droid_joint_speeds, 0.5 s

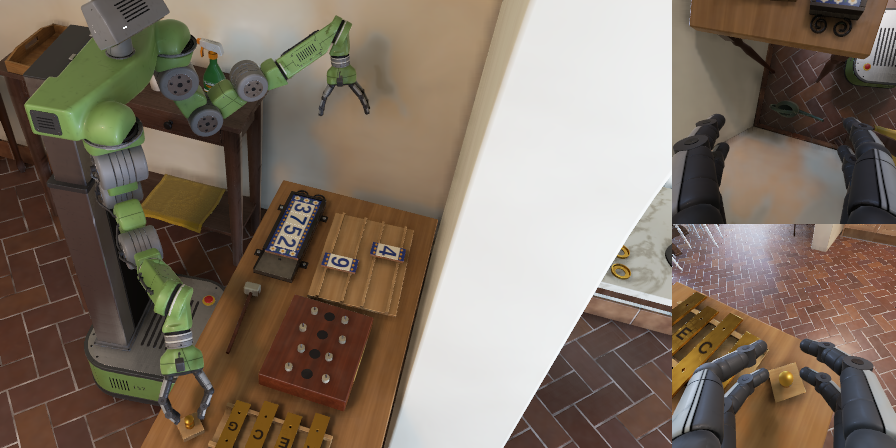R joints 51 -29 76 71 144 86 -101, 376 -641 888, 30 -67 -68, -91 -40 0, 36, tips 18 -26 147, 18 26 147, -18 26 147, -18 -26 146. L joints 33 25 86 10 131 154 93, 547 425 998, 19 -17 -97, -98 -9 -18, 126, tips 18 74 147, 18 -74 147, -18 -74 147, -18 74 147. Torso joints 596. Base. Camera 706 -1290 2209, -6 70 -71, 98 16 8

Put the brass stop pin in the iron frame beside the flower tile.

[0.00, 0.00, -0.03, 0.03, 0.00, 0.00, 0.00, 0.72, 0.000, 0.000, 0.000, 0.000, 0.000, 0.000, 0.000, 0.000, 0.000, 0.000, 0.000, 0.000, 0.00, 0.00, 0.00, 0.00, 0.00, 0.00, 0.00, 0.00, 0.000, 0.000, 0.000, 0.000, 0.000, 0.000, 0.000, 0.000, 0.000, 0.000, 0.000, 0.000, 0.000, 0.000, 0.000, 0.000]
